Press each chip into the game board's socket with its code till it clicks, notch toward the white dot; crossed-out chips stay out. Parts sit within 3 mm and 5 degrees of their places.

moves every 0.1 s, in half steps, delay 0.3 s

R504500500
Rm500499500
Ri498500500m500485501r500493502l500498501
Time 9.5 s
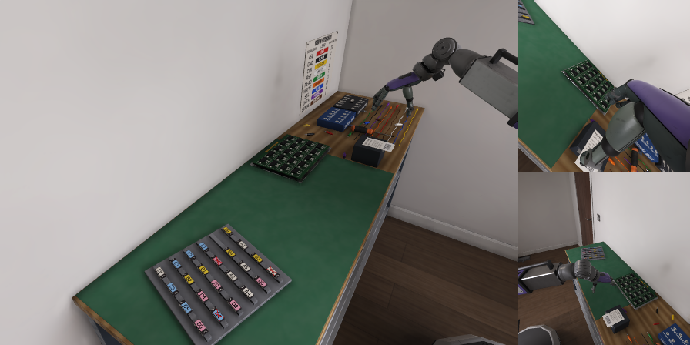C534 R618597498500600500407500538093t515490622i521603619m504605623r487605619l472601598e661553467

Ri496500500m500461494r500464501l501481507
Ri495500500m501443477r501442485l504457503
Rm502450466r503440464l509440482
Rm502471471r504463462l509453467
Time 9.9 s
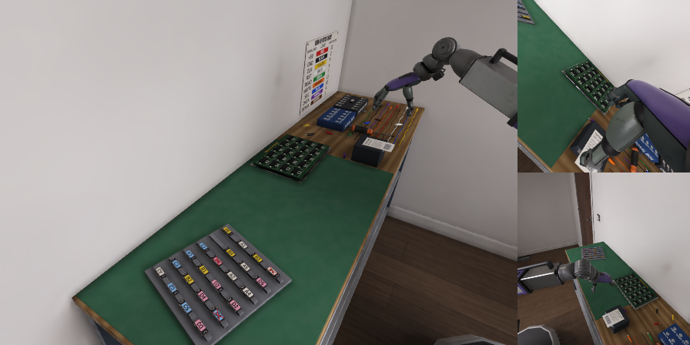C534 R618597498500600500407500538090t515490622i519603619m504587623r487593622l472596601e661553467

Rr503485473l507475471
Rm501497494r501498490l502495487
Rr500499495l501499498
Rr500499497l501499497 B503501500
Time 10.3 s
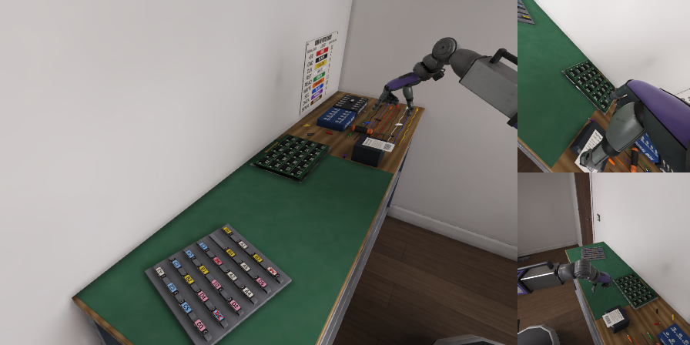C534 R618597498500600500407500538065t515490622i516603619m506537589r491533584l481534577e661553467

B509503500
Rr500499498 B519506500
B529510500
B538513500
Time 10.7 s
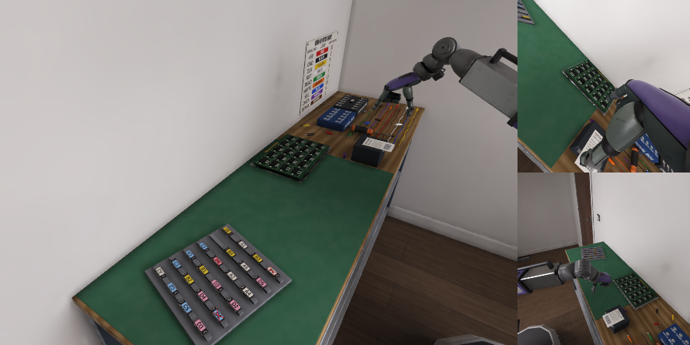C534 R617597498500600500407500538065t515490622i516603619m507536587r491532579l481532572e660553468

B545516500
B551518500
B557520500
B560521500
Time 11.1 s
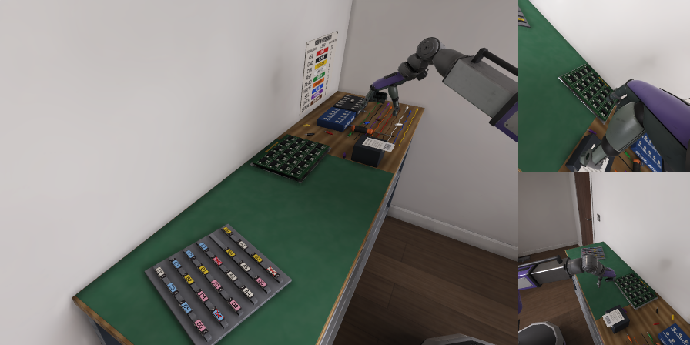C534 R602597499500600500407500537065t515490622i516603619m507536587r491531579l481532571e644553469

R481510506 B561521500
B563521500
B562521500
B559520500
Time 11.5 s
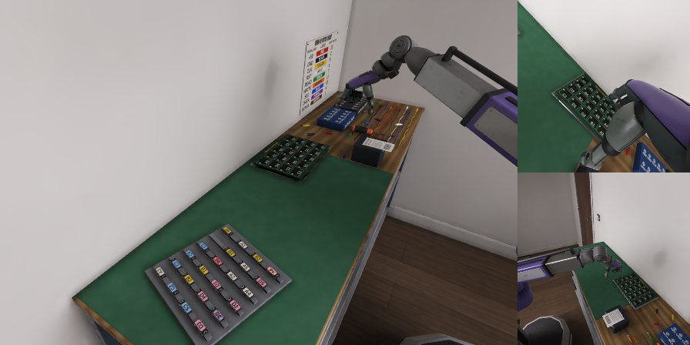C534 R577597500500600500407500538065t515490622i516603619m507536587r491531579l481532571e615554472

B554518500
B548516500
B540514500
B531511500
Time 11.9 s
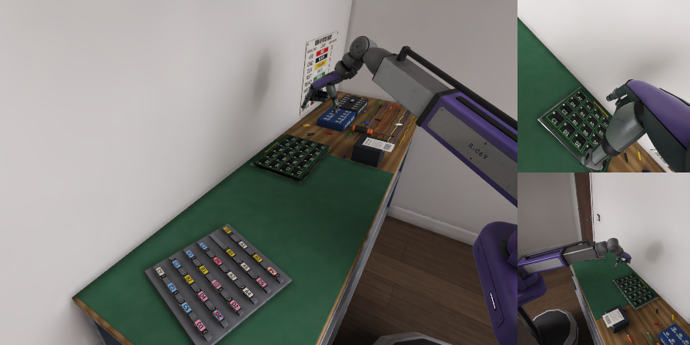C534 R550597502500600500407500538065t515490622i516603619m507536587r491531579l481532571e589555473

B522508500
B513504500
hold
hold
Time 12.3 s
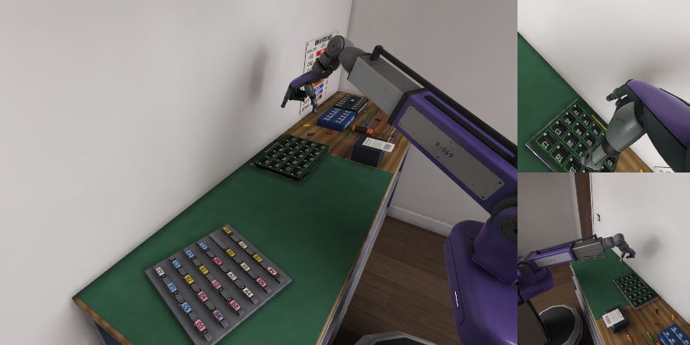C534 R536597502500600500407500538065t515490622i516603619m507536587r491531579l481532571e575554474

hold
hold
hold
hold
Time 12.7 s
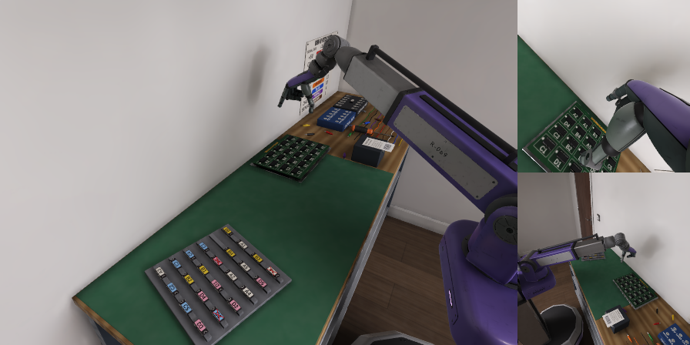C534 R535597503500600500407500538065t515490622i516603619m507536587r491531579l481532571e573554474

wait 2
R502500500e500500500
Re502498500
Re500498500
R500502498e500498498
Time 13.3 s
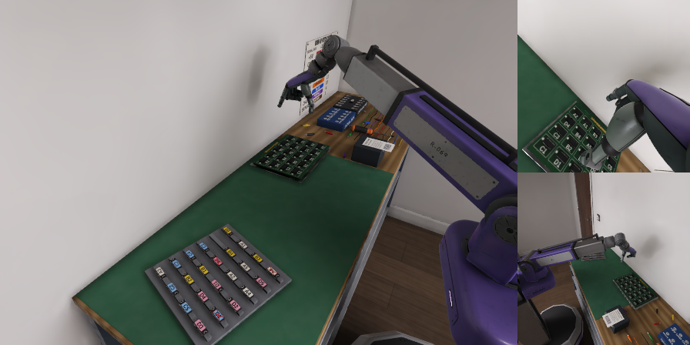C534 R535598503500600500407500538065t515490622i516603619m507536587r491531579l481532571e573555474

R500500498e500496498
Re500494498
Re502494498
R502498498e500496498
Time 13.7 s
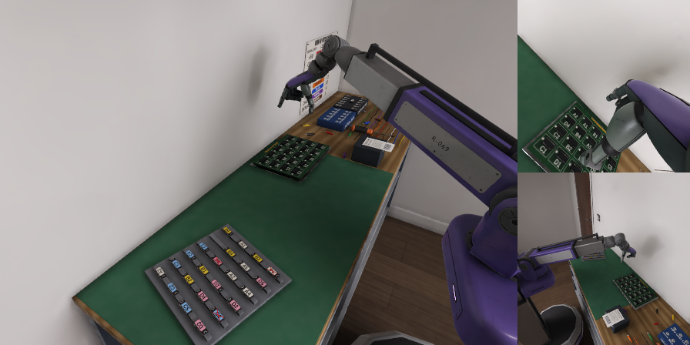C534 R534598503500600500407500538065t515490622i516603619m507536587r491531579l481532571e573554474

hold
hold
hold
hold
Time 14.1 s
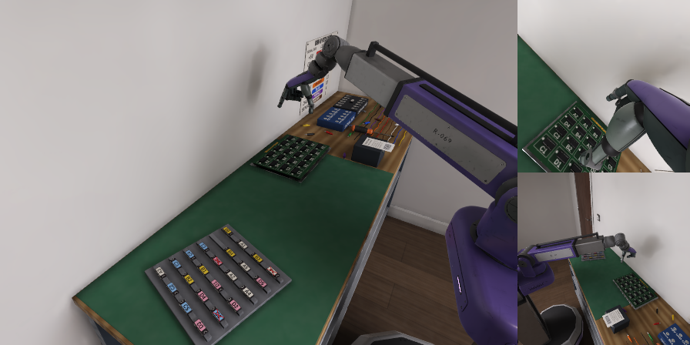C534 R535597502500600500407500538065t515490622i516603619m507536587r491531579l481532571e573553474

R492504481500494500500t500501500
R481512458500486500500t500504500i499496501
R465524425502474500500t500508500i499493502
R457532400502464500500t500510500i500491502
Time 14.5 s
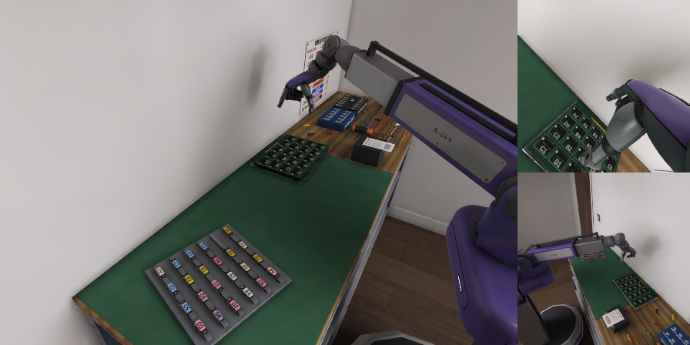C534 R534598501500600500407500536065t515490622i516603619m507536587r491531579l481532571e573553473

R449536387500460500500t500510499i500492502
R447536383500458500500t500510495i500493500
R447536385500460500500t500511488i500491493
R449538385500460500500t500510487i500490488
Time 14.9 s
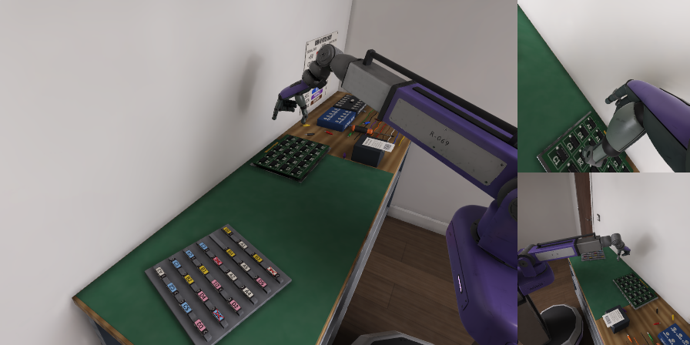C534 R525604483500600501401500515049t515501622i515594621m507536587r491531579l481532571e567559462

R449538385500458502500t501509489i501490485
R447538383500458502500t501506495i502490490
R447536385500460502500t501505497i501496495
R447538385500458500500t500505498i500497499
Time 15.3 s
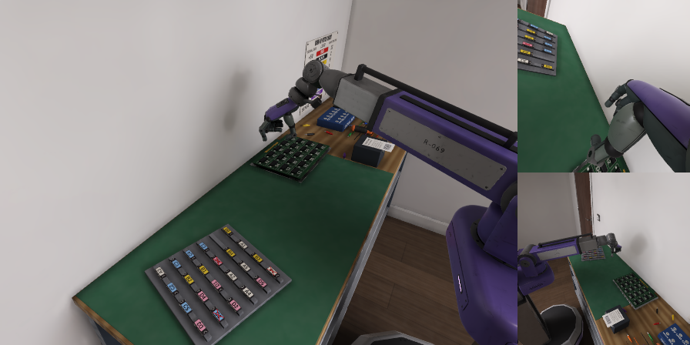C534 R514612460500600503401500486030t516514608i515581610m507536587r491531579l481532571e557566448

R449538385500458500500t500502500i500497499m500500499r500500499
R449536387500460502500t501509498i502489496m500499497r500499497l501500497
R447538385498460502500t500501500i500498500m499500500r500500499l501500500
R447538385498458502500t500500499i500502501m500500501
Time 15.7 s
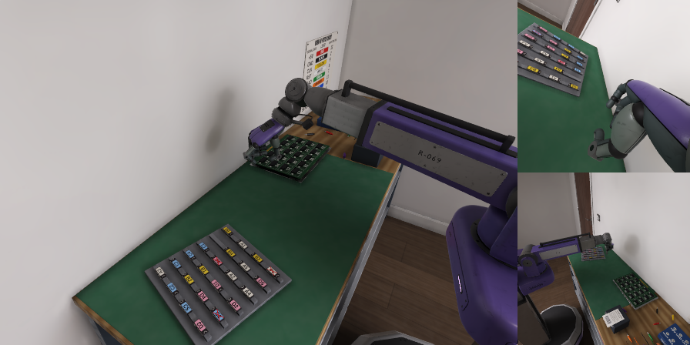C534 R503620437499600504409501458021t516520605i517575605m507536587r491531578l481532571e546572434

R447538385500458502500t500497500r500500501
R449536387500460502500
R452534395500462500500
R458530408498466502500
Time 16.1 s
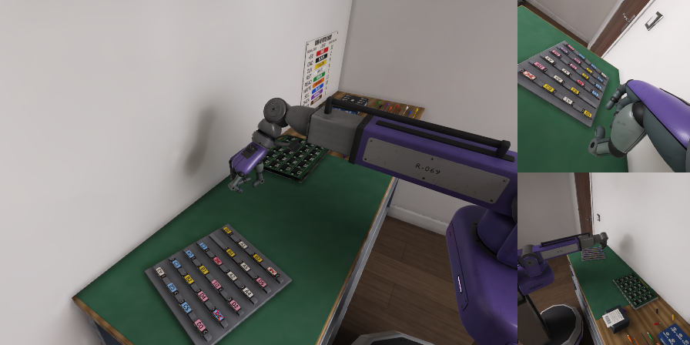C534 R491628414497600504425500434018t517522605i517573605m506536587r491531578l482532570e533579420

R471520435498476502500
R484510466498488502500
R494502487
R500500496500498500500
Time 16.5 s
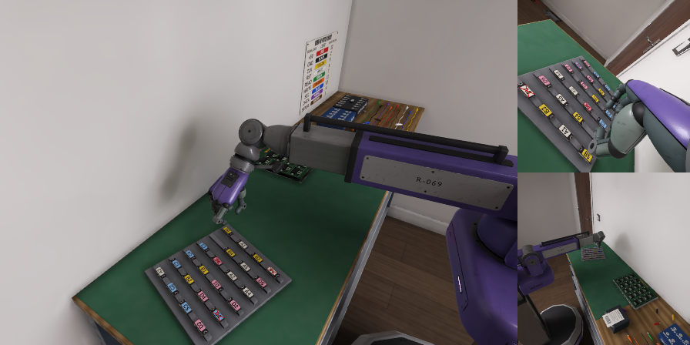C534 R482635395496600503442500418019t517522605i517574605m507536587r491531578l482532571e521584408

hold
hold
hold
hold
